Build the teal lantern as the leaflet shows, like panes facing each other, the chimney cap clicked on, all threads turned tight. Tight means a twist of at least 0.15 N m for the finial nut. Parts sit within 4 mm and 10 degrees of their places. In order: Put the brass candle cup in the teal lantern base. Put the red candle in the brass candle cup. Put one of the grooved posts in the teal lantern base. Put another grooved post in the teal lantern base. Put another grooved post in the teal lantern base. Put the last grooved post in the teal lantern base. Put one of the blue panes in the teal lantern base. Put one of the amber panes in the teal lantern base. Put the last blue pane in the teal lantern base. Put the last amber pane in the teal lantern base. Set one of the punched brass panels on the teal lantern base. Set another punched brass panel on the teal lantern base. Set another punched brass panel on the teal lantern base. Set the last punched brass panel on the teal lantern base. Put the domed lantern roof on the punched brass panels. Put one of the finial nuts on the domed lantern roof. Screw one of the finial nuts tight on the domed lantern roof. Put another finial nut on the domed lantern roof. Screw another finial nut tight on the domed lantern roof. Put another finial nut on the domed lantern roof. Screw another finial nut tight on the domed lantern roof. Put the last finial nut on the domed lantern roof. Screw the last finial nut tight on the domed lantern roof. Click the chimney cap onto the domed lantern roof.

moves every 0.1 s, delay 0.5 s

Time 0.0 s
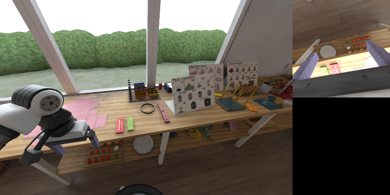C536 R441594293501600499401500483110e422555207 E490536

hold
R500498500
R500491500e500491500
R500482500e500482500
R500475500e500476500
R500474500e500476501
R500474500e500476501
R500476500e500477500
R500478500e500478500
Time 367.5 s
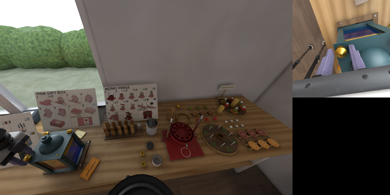C539 R370624290502600500477501597035e418560215 E493539

R500500500499447500500
R500500501500466500500
hold
R500500500500498500500
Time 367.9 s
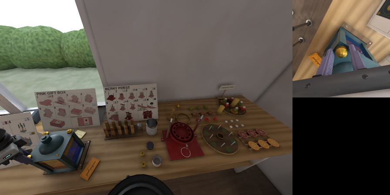C539 R370624290502600500413501549035e419556215 E493539

R500500499500500500482
hold
R500500500
hold
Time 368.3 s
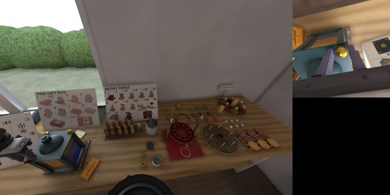C539 R370624290501600500402501480035e420551217 E493539

hold
hold
hold
hold
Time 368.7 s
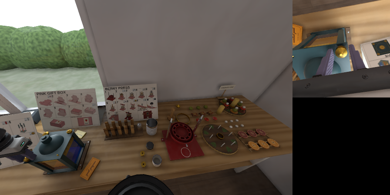C539 R370624290501600500402501480035e420551217 E493539

R500500500500523500500
R500500500500546500500
R500500500500556500500
R500500500500557500500
R500500500500557500500e497514496
R500500500500557500500
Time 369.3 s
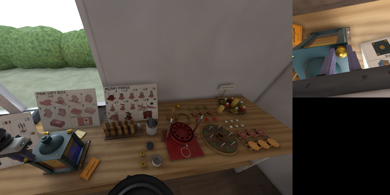C539 R370624290501600500402501480025e420551217 E493539

R500500500500557500500
R500500500500557500500
R500500500500557500500
R500500500500557500500
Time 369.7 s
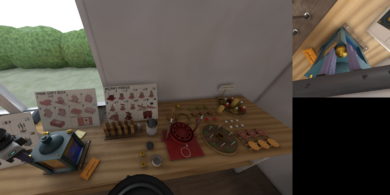C539 R370624290501600499413501550025e419555215 E493539

R500500500500557499500
R500500500500557499500
R500500500500557500500
R500500500500557500500
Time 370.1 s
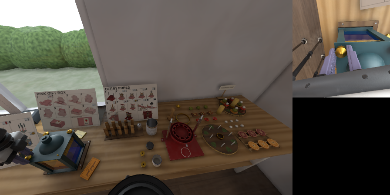C539 R370624290501600500488501599025e418561214 E493539

R500500500500557500500
R500500500500557500500
R500500500500557500500
R500500500500557500500
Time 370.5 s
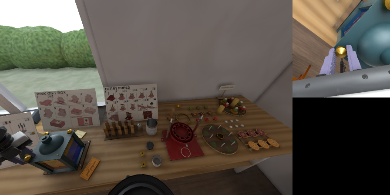C539 R370624290501600499556500583025e417563214 E493539

R500500500500557499500
R500501500500557499500e499509500
R500501500500557499500
R500501500500558500500
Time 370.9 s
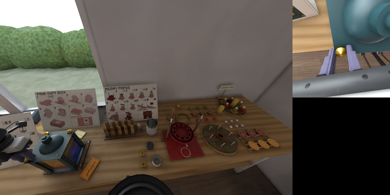C539 R370624290501600499600499505025e417567214 E493539

R500501500500558500500
R500501500500557500500
R500501500500557500500
R500501500500557499500
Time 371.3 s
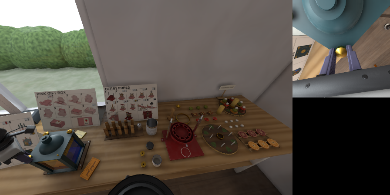C539 R370624290501600500572499430025e416569214 E493539

R500501500500557499500
R500501500500553500510
R500501500500534500500
R500501500500514500500
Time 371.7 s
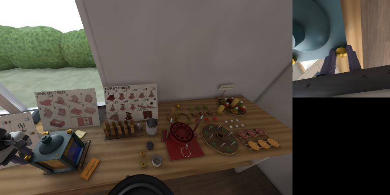C539 R370624290501600500497500400025e416571213 E493539

hold
hold
hold
R500499500500496500500
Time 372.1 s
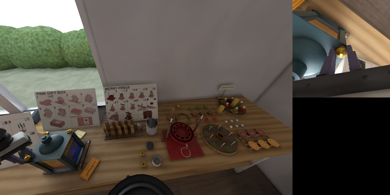C539 R370624290501600499433500425025e416572214 E493539

R500499500500477500500
R500500500500456500500
R500500500500445500500
R500500500500443500500
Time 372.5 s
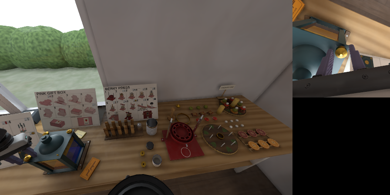C539 R370624290501600499425500434035e416572214 E493539

R500500500500443500500e500499500
R500500500500443500500
R500500500500443500500
R500500500500443500500
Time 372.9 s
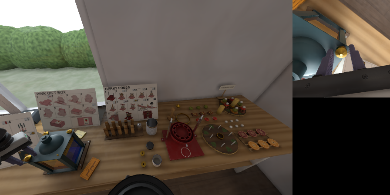C539 R370624290501600499449500414035e416572214 E493539

R500500500500443500500
R500500500500443500500
R500500500500443500500
R500500500500443500500
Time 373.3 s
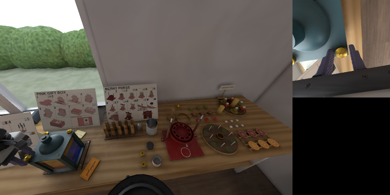C539 R370624290501600500538499407035e416570214 E493539

R500500500500443500500
R500499500500443500500
R500499500500443500500
R500500500500443500500
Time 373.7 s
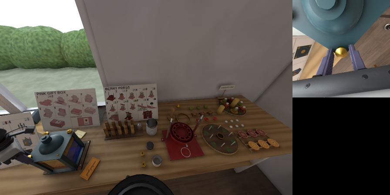C539 R370625290501600500589499455035e416568214 E493539

R500500500499443500500
R500500500499443500500e501495501
R500500500500443500500
R500500500500443500500
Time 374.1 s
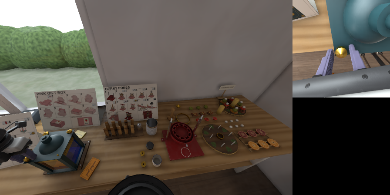C539 R370624290502600500589499545035e417565214 E493539

R500500500500443500500
R500500500500443501500
R500500500500443500500
R500499500500443500500
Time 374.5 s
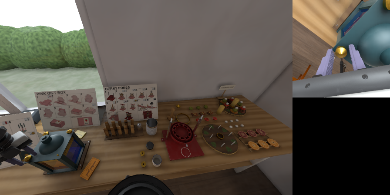C539 R370624290502600499538500593035e417563214 E493539

R500500500500443500500
R500500500500443500500
R500500501500443500500
R500499500500447500500e501492503
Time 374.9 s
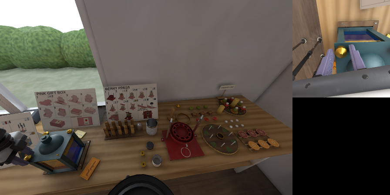C539 R370624290501600500449501586035e418558215 E493539

R500500500500466500500
R500500499500486500500
R500500500
R500500500500500500482
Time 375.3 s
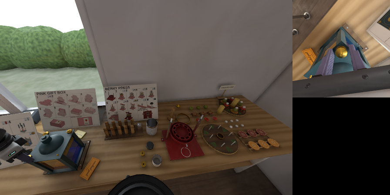C539 R370624290501600500402501521035e419553216 E493539

hold
R500500500
hold
hold
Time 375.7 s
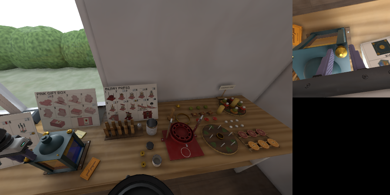C539 R370625290501600500402501480035e420552216 E493539

hold
hold
R500500500500500500504
hold
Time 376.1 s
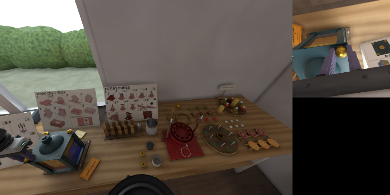C539 R370625290501600500402501480024e419553216 E493539

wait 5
R500500500500523500500
R500500500500546500500
R500500500500557500500
R500500500500557500500
R500500500500557500500
R500500500500557500500
R500500500500557500500
R500500500500557500500
